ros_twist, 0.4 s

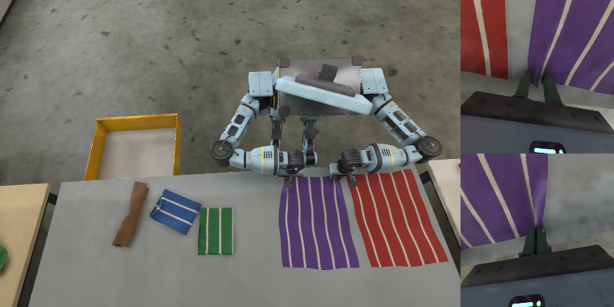R 412 -112 822, -1 0 -100, -2 -100 0, 2. L 408 120 814, 0 0 -100, 0 -100 0, 26. Base. Camera 863 -330 2000, -45 -5 -89, -1 100 -5

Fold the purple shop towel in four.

right_twist: {linear: {x: 0.000, y: 0.000, z: 0.000}, angular: {x: 0.00, y: 0.00, z: 0.00}}
right_gripper: {position: 0.000}
left_twist: {linear: {x: 0.001, y: -0.016, z: 0.000}, angular: {x: -0.02, y: 0.00, z: 0.00}}
left_gripper: {position: 0.010}
cmd_vel: {linear: {x: 0.000, y: 0.000}, angular: {z: 0.000}}
